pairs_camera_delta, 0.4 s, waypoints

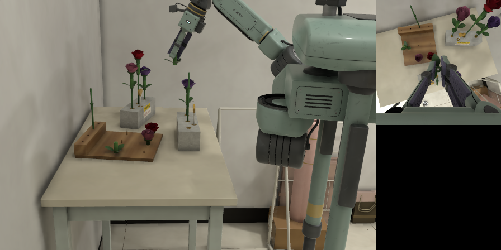R -45 -246 1408, -46 80 38, 22 -31 92, 12. Base. Camera 531, 2 -95 -32

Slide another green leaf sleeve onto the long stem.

position x=+46 y=+9 z=-11 rotation rx=-0.1 ry=+0.0 rz=-0.1 grip=-4 | base forward=+0 left=+0 turn_left=+0.0
